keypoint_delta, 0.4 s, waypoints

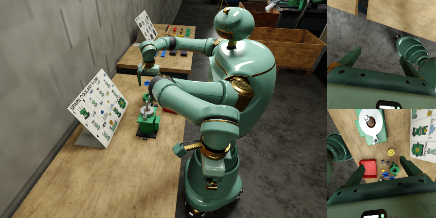R -73 597 967, 0 100 0, -99 0 16, 100. L 126 493 308, 0 100 0, 10 0 99, 110. Base. Camera 853, 1 63 78, 100 -2 0

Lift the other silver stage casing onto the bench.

R494495404499500498499499498 L500500500500500500500500500 B500500500
